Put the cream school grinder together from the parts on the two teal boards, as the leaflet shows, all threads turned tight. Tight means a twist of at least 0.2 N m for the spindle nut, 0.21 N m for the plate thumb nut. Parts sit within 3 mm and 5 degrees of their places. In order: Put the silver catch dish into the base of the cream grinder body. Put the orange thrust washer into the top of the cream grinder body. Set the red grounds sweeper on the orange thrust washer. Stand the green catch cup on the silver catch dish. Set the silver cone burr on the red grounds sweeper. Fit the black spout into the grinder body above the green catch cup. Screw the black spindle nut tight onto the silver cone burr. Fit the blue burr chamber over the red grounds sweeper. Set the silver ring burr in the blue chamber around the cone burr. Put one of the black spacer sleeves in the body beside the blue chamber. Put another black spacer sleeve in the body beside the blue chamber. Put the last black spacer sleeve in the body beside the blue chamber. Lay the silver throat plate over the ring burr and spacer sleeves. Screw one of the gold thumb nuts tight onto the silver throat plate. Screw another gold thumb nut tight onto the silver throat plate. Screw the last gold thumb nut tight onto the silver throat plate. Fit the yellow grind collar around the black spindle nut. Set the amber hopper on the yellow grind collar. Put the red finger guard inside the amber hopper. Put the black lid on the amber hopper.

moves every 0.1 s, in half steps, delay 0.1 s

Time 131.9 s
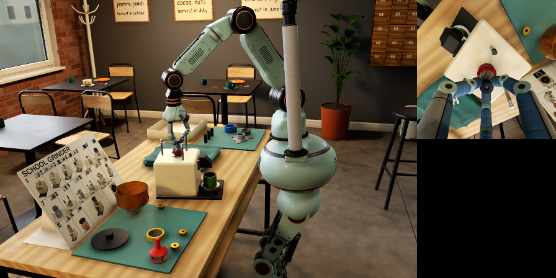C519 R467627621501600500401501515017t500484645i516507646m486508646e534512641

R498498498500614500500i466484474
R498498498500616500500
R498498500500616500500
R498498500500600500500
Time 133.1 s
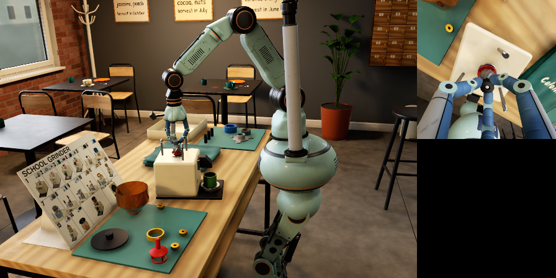C519 R468627620501600499526501597017t500484645i518504646m489512645e535512641

R498496502500546500500i461493474m526474476
R500498502500536500500
R502498500500518500500t501523486i463494475m525471475
hold
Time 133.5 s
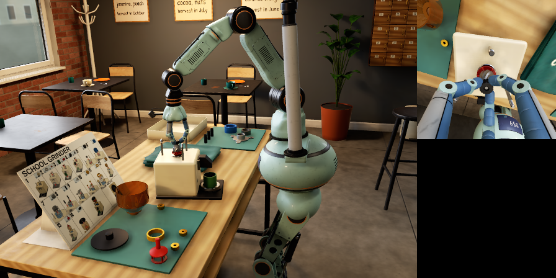C519 R467627621500600499549501587017t500484645i515504645m489514646e535512641

Rt501523486i463495475m525469474
Rt501523486i463496475m524468474
R502498500500508500500
R502498500500524500500t501523486i463496475m523467474
R502498500500534500500
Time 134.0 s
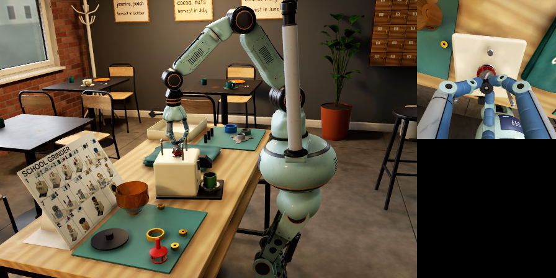C519 R467627621501600499553501585016t500484645i515504645m489514646e535512641

R502498500500538500500t501524486i463497476m522466474
R502498498500538500500
R502498498500538500500t501524486i463498476m522464473
R502498498500530500500t501524485i463499476
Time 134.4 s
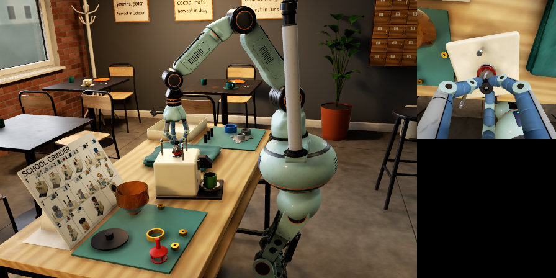C519 R467627621500600499572501570016t500484645i515504645m489514646e535512641

Rt501524485m521463473
Rt501524486i463500477m521462473
Rt501524485m520462472
R502498498t502524485i463500477m520461472
